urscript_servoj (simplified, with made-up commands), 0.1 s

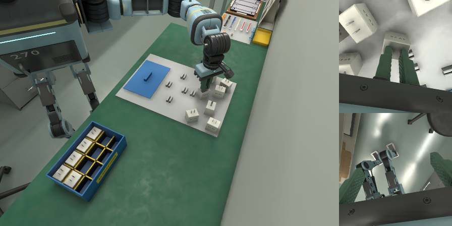R joints 152 75 -76 141 -51 109 -91, 280 -299 258, 0 0 -100, -26 -97 0, 110. L joints 111 84 -78 91 -92 90 10, 454 570 69, 0 0 -100, 4 -100 0, 13. Torso joints 311. Base. Camera 908 152 682, -51 29 -81, 43 90 5
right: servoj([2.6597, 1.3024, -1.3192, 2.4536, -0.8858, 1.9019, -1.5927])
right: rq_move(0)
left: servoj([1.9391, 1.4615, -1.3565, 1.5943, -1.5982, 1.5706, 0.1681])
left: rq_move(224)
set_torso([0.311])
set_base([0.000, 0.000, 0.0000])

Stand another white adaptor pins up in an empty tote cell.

left: servoj([1.9467, 1.4616, -1.3487, 1.5948, -1.5971, 1.5868, 0.1683])
left: rq_move(254)
set_base([0.000, 0.000, 0.0001])
